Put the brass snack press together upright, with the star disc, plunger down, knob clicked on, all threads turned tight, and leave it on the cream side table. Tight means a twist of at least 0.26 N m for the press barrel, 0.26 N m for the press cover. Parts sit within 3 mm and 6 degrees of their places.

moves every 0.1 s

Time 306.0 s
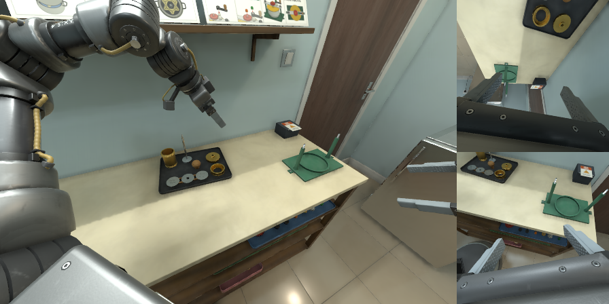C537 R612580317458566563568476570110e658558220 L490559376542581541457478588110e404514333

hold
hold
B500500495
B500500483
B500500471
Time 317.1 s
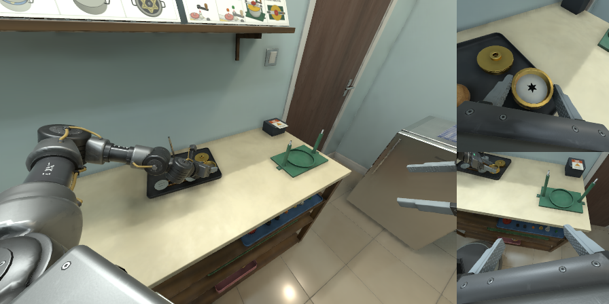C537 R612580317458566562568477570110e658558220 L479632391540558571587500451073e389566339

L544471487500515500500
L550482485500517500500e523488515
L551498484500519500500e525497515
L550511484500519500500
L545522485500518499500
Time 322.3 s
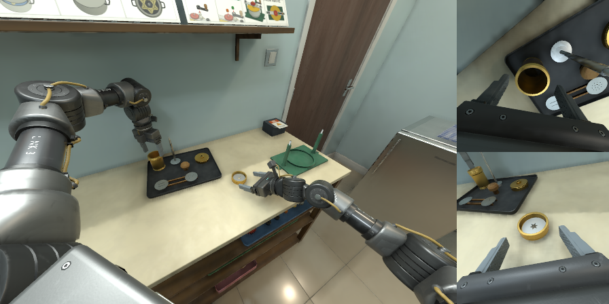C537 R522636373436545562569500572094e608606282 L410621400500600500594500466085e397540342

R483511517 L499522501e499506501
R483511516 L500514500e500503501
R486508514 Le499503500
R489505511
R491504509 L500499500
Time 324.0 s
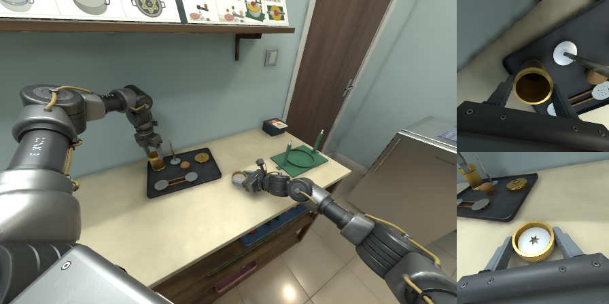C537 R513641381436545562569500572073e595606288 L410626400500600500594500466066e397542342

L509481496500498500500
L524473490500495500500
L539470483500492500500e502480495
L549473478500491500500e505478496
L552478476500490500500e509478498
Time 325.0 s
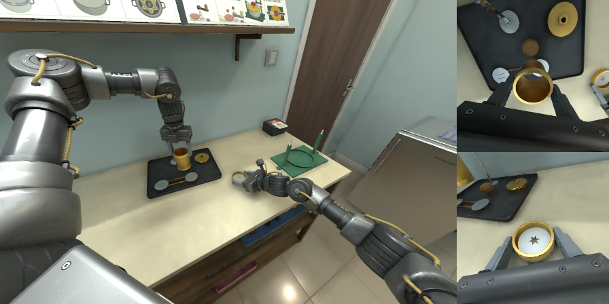C537 R513641381436545562569500572073e595606288 L453608382499600501600501496066e407526341

L559495486500489500500e538493511
L559500491499489500500e543498513
L560504495500489500500e547501513
L560507498500489499500e551503512
L559509501500489499500
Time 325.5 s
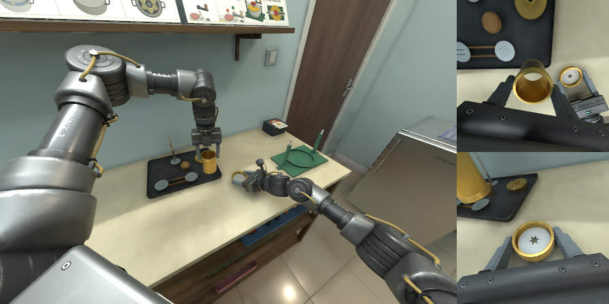C537 R513641381436545562569500572073e595606288 L483609379500600500599500516066e429524347

L559510502500489500500
L559511502500489500500
L557510502500489500500
L551510502501490500500
L536512501501493500500
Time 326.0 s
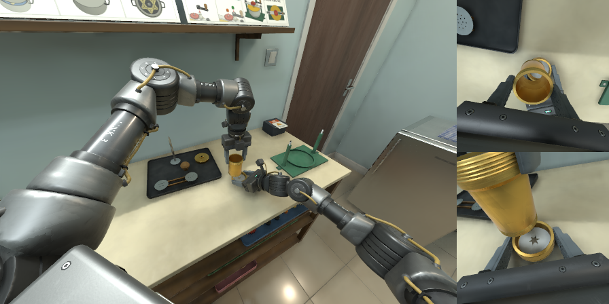C537 R513641381436545562569500572073e595606288 L511616380499600500594501534066e457531350

L520513500
L507508501500499499500
L501502500
hold
hold
hold
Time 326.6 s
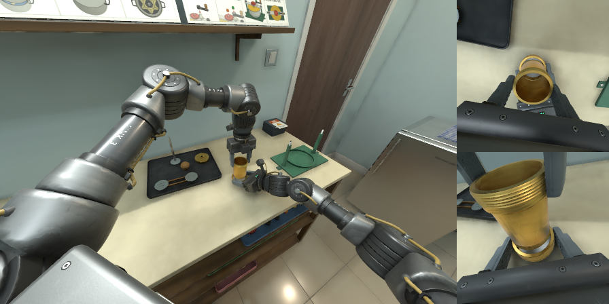C537 R513641381436545562569500572073e595606288 L514619380500600500594500535066e462534350

hold
L499502500
L499505500
L500508500
L500507500
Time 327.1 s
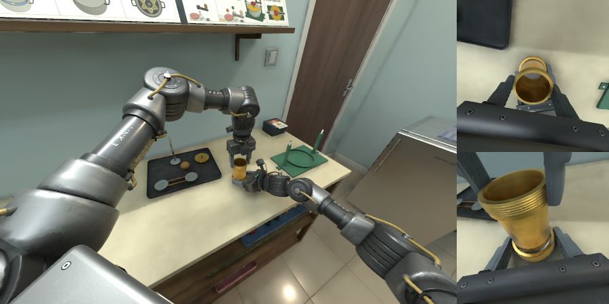C537 R513641381436545562569500572073e595606288 L514622380500600500594500535066e462535350

L500507499
L500506499
L500504499
hold
hold
L500500500500511500500
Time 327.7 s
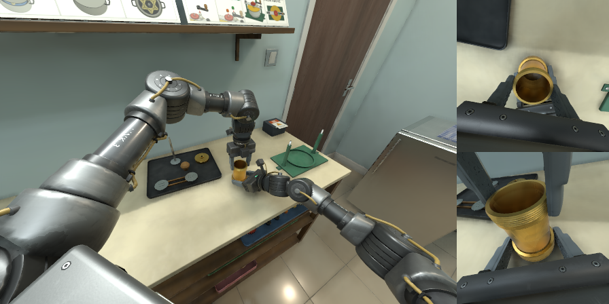C537 R513641381436545562569500572073e595606288 L514624380500600500594500535066e462537351

L500500500500524500500e501492497
L500500500500538500500
L500500500501548500500
L500500500501553499500
L500500500500554499500e500494498
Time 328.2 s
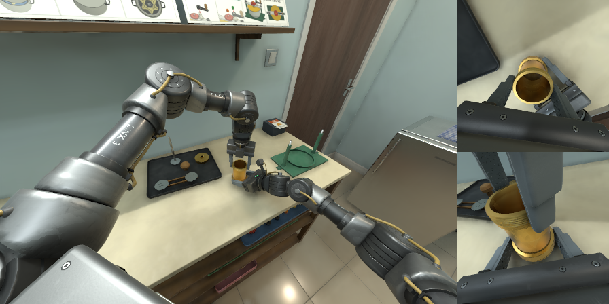C537 R513641381436545562569500572073e595606288 L514624380500600500596500471066e463533349

L500500500500553499500
L500500500500553499500e499501501
L500500500500553499500e498503502
L500500500500553499500
L500500500500553499500e499500500
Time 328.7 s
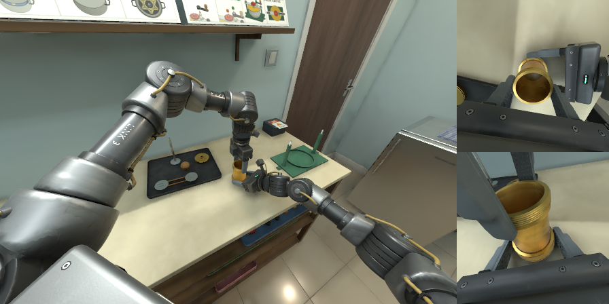C537 R513641381436545562569500572073e595606288 L514624380500600500534500406066e464532349

L500500500500554499500
L500500500500554499500e498504502
L500500500500554499500
L500500500500553500500e500502501
L500500500501552500500
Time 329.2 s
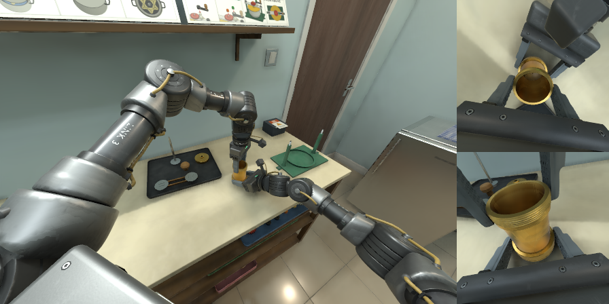C537 R513641381436545562569500572073e595606288 L514624380501600500444500417066e463532349

L500500500501544500500
L500501500500534499510
L500501500500519499508
hold
L500501500501501500500
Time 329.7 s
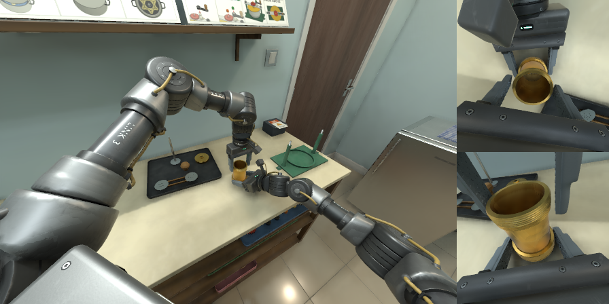C537 R513641381436545562569500572073e595606288 L514625380501600499411500454076e464530348

L500500500501498500500
L500499500500487500500
L500499500500474500500
L500500500500459500500
L500501499500448500500
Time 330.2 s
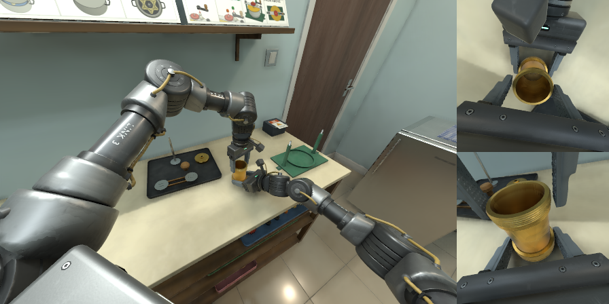C537 R513641381436545562569500572073e595606288 L514624380501600500431501428074e463532349

L500500500499442500500
L500500500499440500500
L500500500499441500500
L500500500500441501500e500505501
L500500500500440501500e501499499
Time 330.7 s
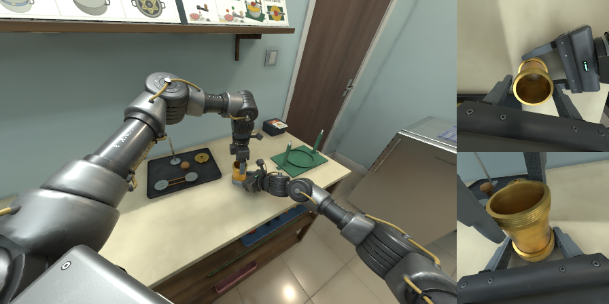C537 R513641381436545562569500572073e595606288 L514625380501600500526500403074e462538351

L500500499500440501500e501498499
L500499499499441500500e500499500
L500499500499441500500
L500500500500441500500e500500500
L500501500500441500500
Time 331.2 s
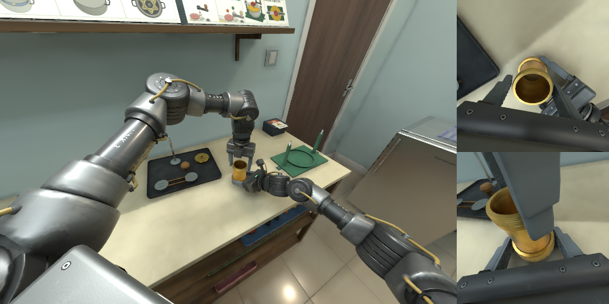C537 R513641381436545562569500572073e595606288 L514624380501600500596499473074e462538351

L500500500500441501500e501498499
L500500500499441500500e501500500
L500499500499440500500e501497499
L500500499500440500500e500500500
L500500500500441501500e501501500
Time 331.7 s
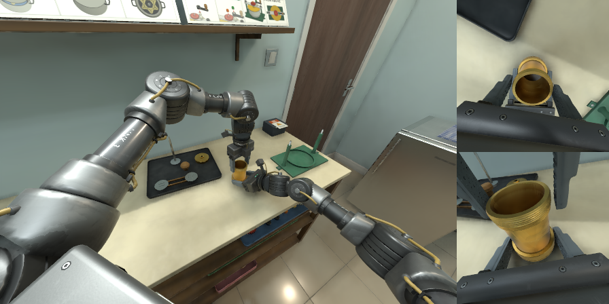C537 R513641381436545562569500572073e595606288 L514624380501600500572500569074e462537351

L500500500499441500500e501499500
L500500500499441500500e500500500
L500499499500441500500e500499500
L500500499500441501500e500498499
L500500500499440500500e500500500
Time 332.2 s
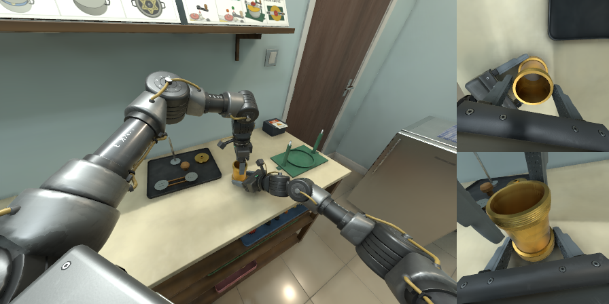C537 R513641381436545562569500572073e595606288 L514625380500600500478500598074e462537351

L500500500499441500500e500500500
L499499500499442500500
L500499500500451500500
L500500500500462500500e499507502
L500500500500479500500
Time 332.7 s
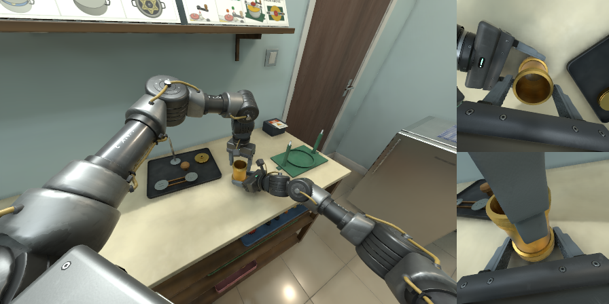C537 R513641381436545562569500572073e595606288 L514624380501600500410501544074e461540352

hold
L500500500500499500500
L500500500500500500482
hold
hold
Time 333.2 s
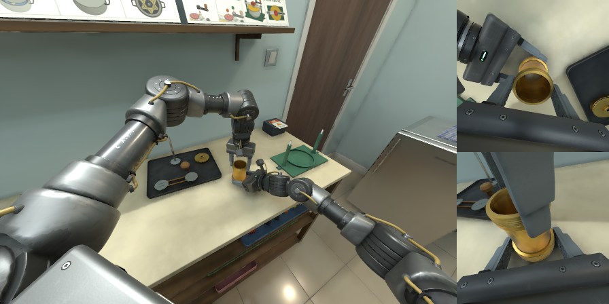C537 R513641381436546562569500572073e595606288 L514624380501600500407501537067e461540352

hold
hold
hold
L500500500500513500500
L500500500500527500500
L500500500500542500500e503491497
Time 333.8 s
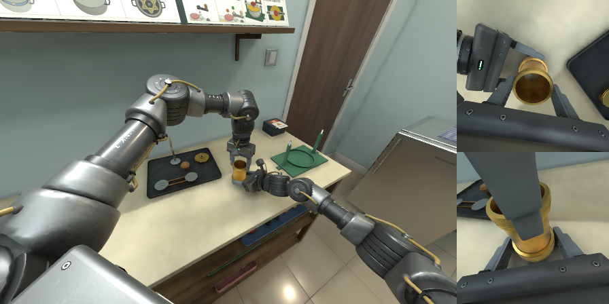C537 R513641381436545562569500572073e595606288 L514624380501600500419501558067e462539352

L500500500500552500500
L500500500501558500500
L500500500501559500500e503486495
L499500500501558500500
L499500500501559500500e502492497
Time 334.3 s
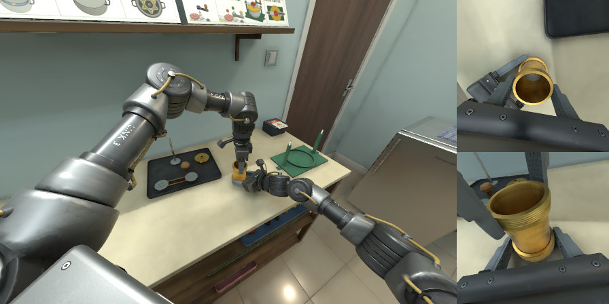C537 R513641381436545562569500572073e595606288 L514625380500600499505501600067e463533350

L499500500501559500500e500500500
L499500500501559500500
L500500501501558499500e499499500
L500500501501558499500e498499500
L500500501501559499500e499499500
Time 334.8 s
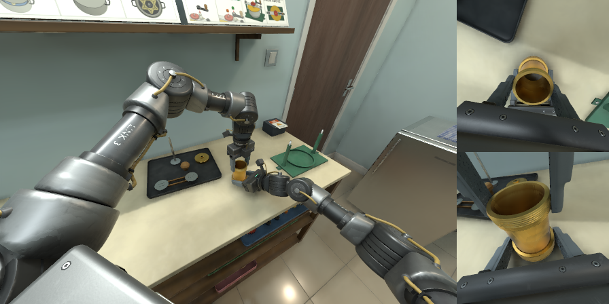C537 R513641381436546562569500572073e595606288 L514625380500600499588501547067e464532349

L500500501501559499500e498499500
L500500501501560499500e496501501
L500500501501560499500e496501501
L500500501501559498500e496502502
L500500501500559498500
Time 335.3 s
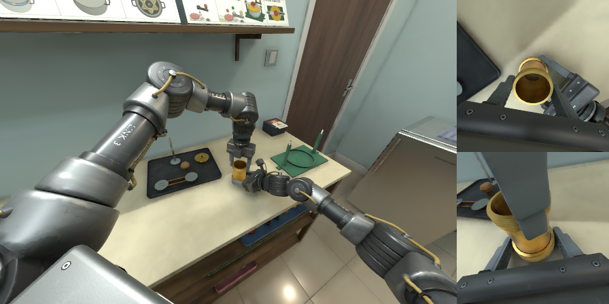C537 R513641381436546562569500572073e595606288 L514625380500600500586500449067e464532349

L500500500500559499500e497501501
L501500500500560499500e497502501
L501500500500559499500e497501501
L501500500500559499500e498501501
L501500500500558499500
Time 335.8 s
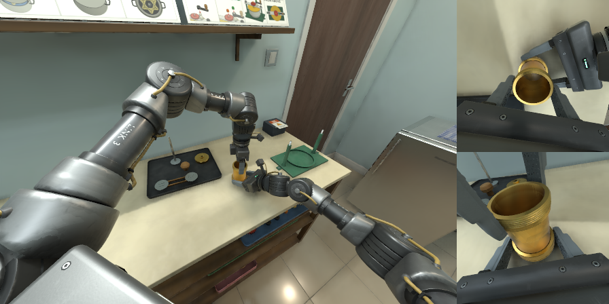C537 R513641381436545562569500572073e595606288 L514625380500600501500501400067e464533349

L501500500500559499500e499499500
L500500500499560499500e499501501
L500500500500558500500
L500500500500549500500
L500500500500537500510
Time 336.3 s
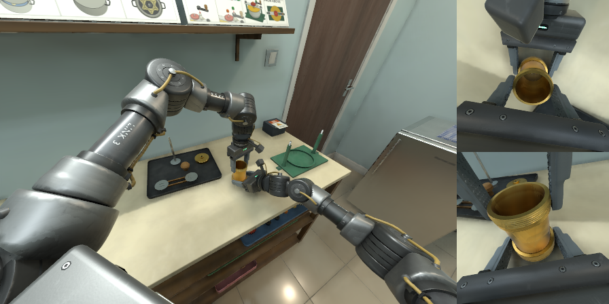C537 R513641381436545562569500572073e595606288 L514625380501600500419501441067e464531349

L500500500500521500507
hold
hold
L500499500500498500500
L500499500500488500500
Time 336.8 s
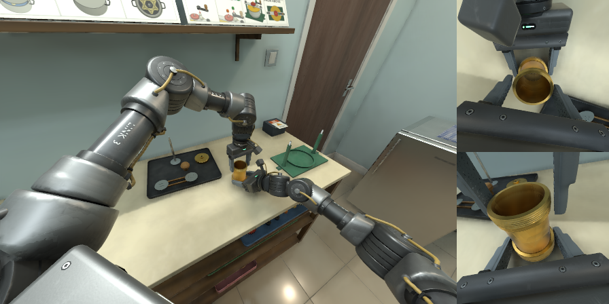C537 R513641381436545562569500572073e595606288 L514625380501600500414501450074e465530348

L500500500500476500500
L500500500500461500500
L500500499500451500500
L500500499499446500500
L500500500499445500500
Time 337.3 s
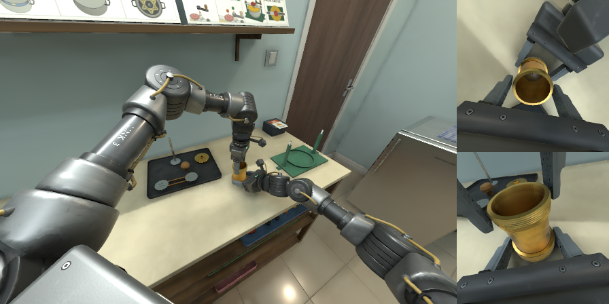C537 R513641381436545562569500572073e595606288 L514625380501600500471500404074e463534350

L500500500499444500500
L500500500500444501500
L500500499500444501500e500505501
L500500499500445501500e501499499
L500500500500446500500e500500500
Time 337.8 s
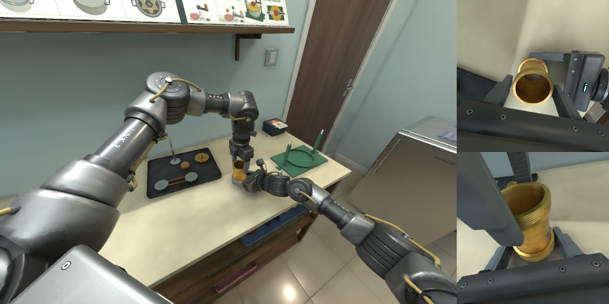C537 R513641381436545562569500572073e595606288 L514625380500600500563500422074e462538351

L500500500500445500500e500500500
L500500500499444500500e500500500
L500500499499444500500e501497499
L500499500500445500500
L500500500500445501500e501501500
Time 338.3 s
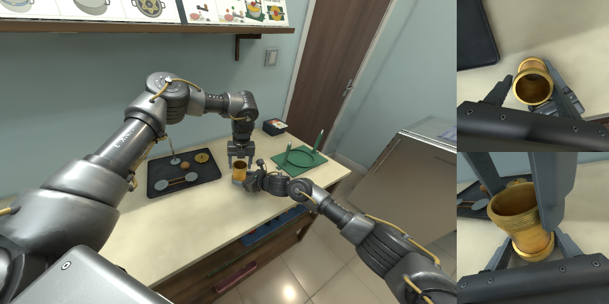C537 R513641381436545562569500572073e595606288 L514625380501600500600499507074e462538351

L500500500499445500500e501500500
L500500500499444500500e501497499
L500499500500444500500
L500500500500444501500e501501500
L500500500499445501500e501499499
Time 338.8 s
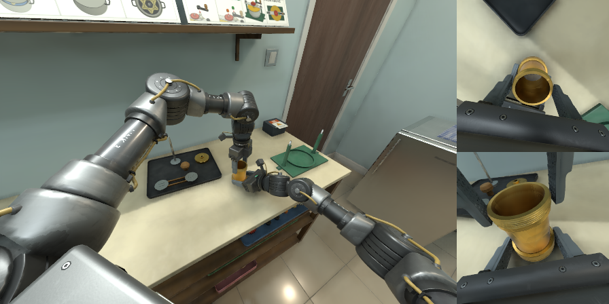C537 R513641381436545562569500572073e595606288 L514625380500600500550500586074e462538351

L500500499499445500500e501500500
L500500499500445500500e499499500
L500500500500444500500
L500499500500445500500e501499500
L500500500499445500500
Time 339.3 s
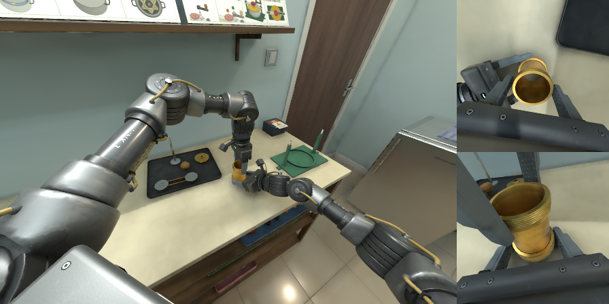C537 R513641381436545562569500572073e595606288 L514625380501600500458500591074e462538351

L500500500499445500500e501497499
L499501500499446500500
L500499500500454501500
L500500499500465500500
L500500500500480500500
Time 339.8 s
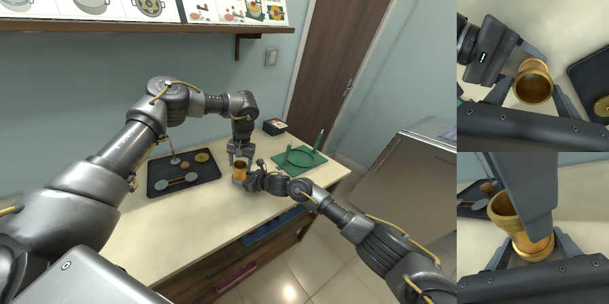C537 R513641381436545562569500572073e595606288 L514625380501600500406501535074e461540352

hold
hold
L501500499500500500482
hold
hold
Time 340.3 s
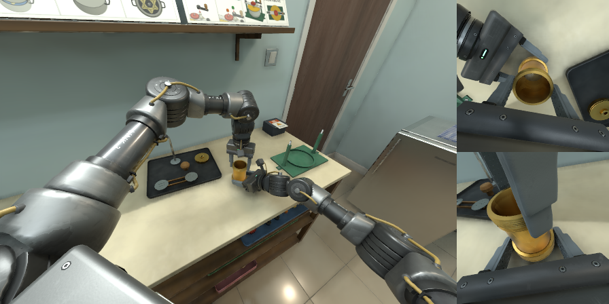C537 R513641381436545562569500572073e595606288 L514625380501600500405501532067e461541352

hold
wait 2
L500499500500512500500e501493498
L500500500500526500500
L500500500500540500500
L500500500500549500500
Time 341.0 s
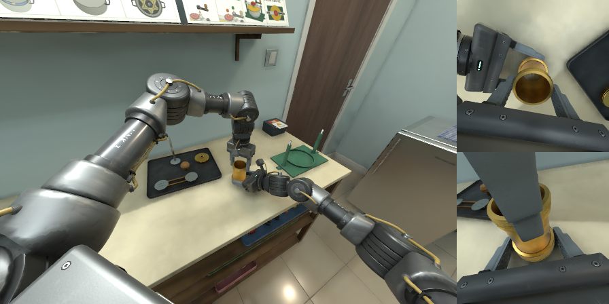C537 R513641381436545562569500572073e595606288 L514625380500600500420501560067e462538351

L500499500500554500500
L500499500500555499500e503487496
L500499500501555499500
L500499500501555499500e501491497
L500499500501555500500e501496498
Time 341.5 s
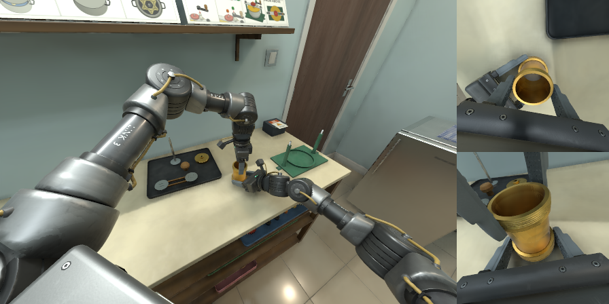C537 R513641381436545562569500572073e595606288 L514625380501600500503500600067e464533350

L500499500501554500500e500500500
L500499500501555500500e499502501
L500499500501555499500
L500499500501556499500e498499500
L500499500501555499500
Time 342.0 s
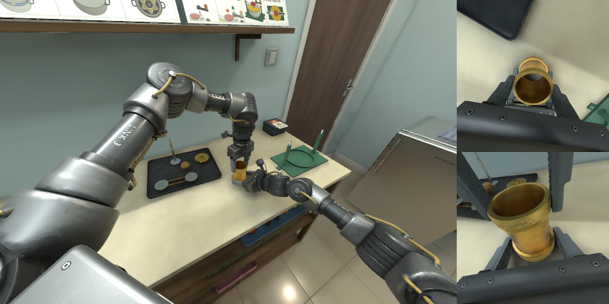C537 R513641381436545562569500572073e595606288 L514625380500600499583500555067e464533349

L500500501501555499500e498499500
L500500501501556499500e497501501
L500500501501556499500
L500500501501555499500e496501501
L500500500500555499500
